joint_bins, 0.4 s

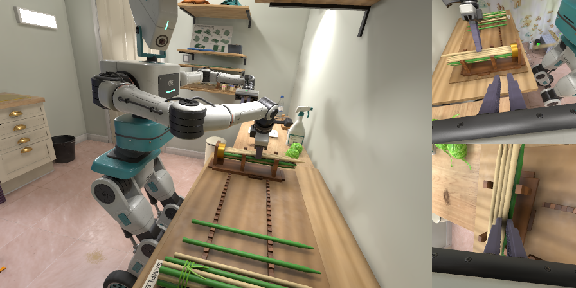R joints 85 23 -85 77 -78 67 -129, 544 12 111, 3 50 -87, 0 -87 -50, 11. L joints 104 75 -105 87 -32 81 -85, 441 282 217, -2 -82 -58, -100 2 0, 16. Torso joints 309. Base. Camera 495 -810 467, -16 91 -38, 98 20 8

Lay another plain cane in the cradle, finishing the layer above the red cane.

128 139 126 157 121 123 147 17 128 128 128 128 128 128 128 32 128 128 128 128
